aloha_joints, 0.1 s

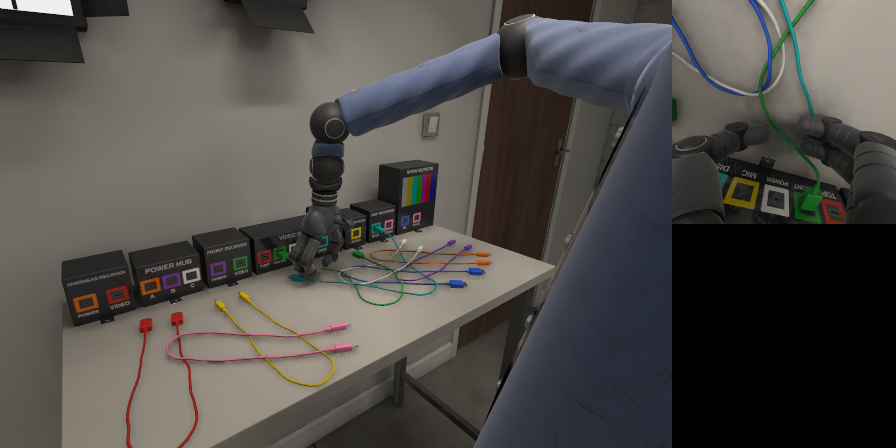R joints 108 37 -120 106 -64 3 51, 780 -200 17, 10 3 -99, -28 96 0, 33, tips 0 -28 159, 15 24 160, -15 31 161. Torso joints 658. Base. Camera 82 250 423, 77 -55 -33, -58 -81 0
[1.881, 0.641, -2.093, 1.850, -1.119, 0.057, 0.892, 0.22, 0.000, -0.028, 0.159, 0.015, 0.024, 0.160, -0.015, 0.031, 0.161, 0.658, 0.000, 0.000, 0.000]

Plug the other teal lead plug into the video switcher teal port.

[1.906, 0.642, -2.081, 1.854, -1.142, 0.081, 0.895, 0.19, 0.000, -0.027, 0.159, 0.015, 0.024, 0.160, -0.015, 0.026, 0.161, 0.659, 0.000, 0.000, 0.000]
